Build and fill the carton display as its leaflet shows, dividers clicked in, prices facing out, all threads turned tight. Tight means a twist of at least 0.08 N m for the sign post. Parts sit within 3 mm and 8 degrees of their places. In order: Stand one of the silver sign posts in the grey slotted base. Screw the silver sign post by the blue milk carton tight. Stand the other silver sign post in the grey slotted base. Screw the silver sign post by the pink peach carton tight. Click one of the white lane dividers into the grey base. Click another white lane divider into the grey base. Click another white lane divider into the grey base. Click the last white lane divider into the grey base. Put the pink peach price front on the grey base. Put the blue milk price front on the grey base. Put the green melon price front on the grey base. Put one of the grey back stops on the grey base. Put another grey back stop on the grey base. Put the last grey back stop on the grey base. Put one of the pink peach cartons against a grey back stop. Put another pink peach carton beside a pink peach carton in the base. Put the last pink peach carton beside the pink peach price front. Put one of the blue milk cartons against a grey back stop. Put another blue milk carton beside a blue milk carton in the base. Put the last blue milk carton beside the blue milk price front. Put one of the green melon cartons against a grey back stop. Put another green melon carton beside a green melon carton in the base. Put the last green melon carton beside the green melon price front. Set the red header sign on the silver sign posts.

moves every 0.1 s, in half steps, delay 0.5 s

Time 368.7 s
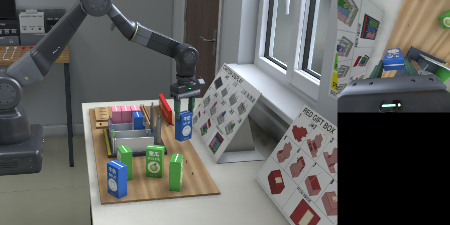C521 R519657660500600500426500433055e439552652

R377480518498444501500
R375496518498444501500
R379512517501448502500
R389524514501456502500
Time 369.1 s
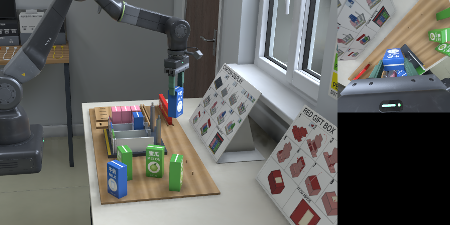C521 R506632662501600500464500407055e419535649

R421532510500476500500
R455534505500492500500
R483522503
R496506500
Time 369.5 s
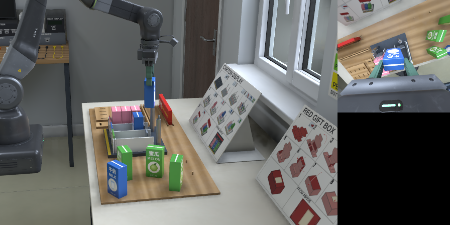C521 R480629666501600500505500400055e399525646

hold
hold
R499522498
R499550498
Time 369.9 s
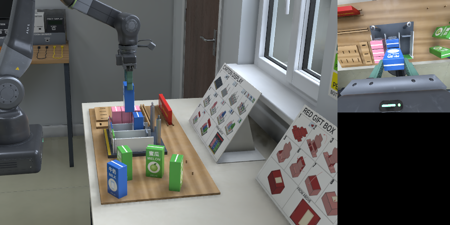C521 R466636668501600500521500402055e393524646

R499570498
R500574500
R499578498
R499576498
R497566499
